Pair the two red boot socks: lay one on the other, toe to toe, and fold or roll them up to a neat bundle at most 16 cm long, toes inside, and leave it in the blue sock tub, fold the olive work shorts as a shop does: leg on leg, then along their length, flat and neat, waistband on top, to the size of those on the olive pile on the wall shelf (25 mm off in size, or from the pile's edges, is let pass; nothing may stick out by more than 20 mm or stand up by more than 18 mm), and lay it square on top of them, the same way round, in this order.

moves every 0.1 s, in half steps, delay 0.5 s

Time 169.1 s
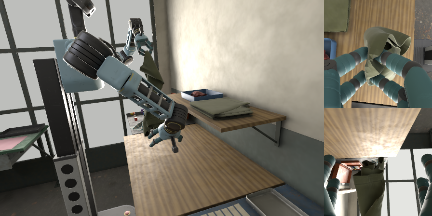C515 R498581422480566572403497476105t519440632i519561632m481561632r481439632e454493363 L478488518527587458406514469000t519498630i519483630m481480629r481496627e431486592

R501504516504526536500t500495498i500507498m500506498r500493498 L493490504498486497500
R501502516504526536500t500495499r500493499 L493492504498484497500
R501504516503526534500e511516510 L495492503498484497500
R500502514501524535500e504516507 L495492503500486496500
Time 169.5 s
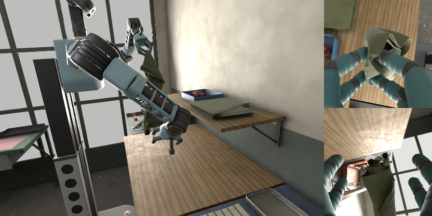C515 R499581424478561576403479488082t519450632i519549633m481549633r481452633e457495365 L478487518531586459409515462000t519498630i519483630m481480629r481496627e430485593

R500502514501524535500i500502500 L495492503500486496500
R500502514502526537500 L493490504500486496500
R500504514503526534500m500501500 L493492504498486497500
R500504514503526534500 L493490504498486497500
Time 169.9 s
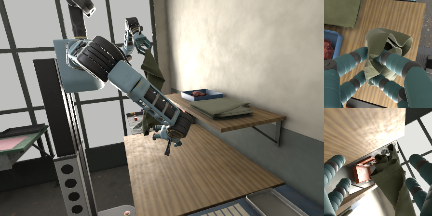C515 R499582427477555580409459502085t519449631i519550631m481550632r481450632e460496367 L478486519536585461413516454000t518498630i519483630m481480629r481496627e429485594

R500502514503526534500 L496492505498486497500
R498502516501526535500 L495492503498486497500
R499502517502524537500 L495492503498486497500
R498500518502522537500 L495490503498486497500
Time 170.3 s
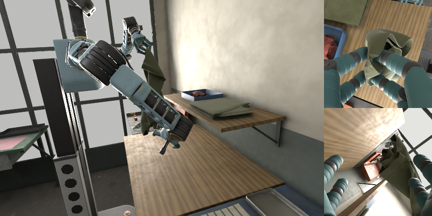C515 R500582429478550584420442514090t519447631i519553631m481552631r481448631e461498368 L478485519541584464417518447000t518498630i519483630m481480629r481496627e428484594

R499498520502518539500 L495490503498484497500
R497496521502516539500 L495490503498484497500
R497496521500514540500 L493492504497486495500
R495496522500514540500 L493492504498486497500
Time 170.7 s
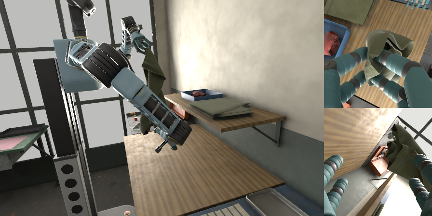C515 R500583432482545588436427524090t519447631i519553631m481553631r481448631e462500369 L478483519545582466422518440000t518498630i519483630m481480629r481496627e427483595

R495496522500514540500 L493492504500486496500
R495496522500514540500 L495490503500486496500
R495496522503514541500 L495490503498486497500
R495496522503512541500 L495490503498486497500
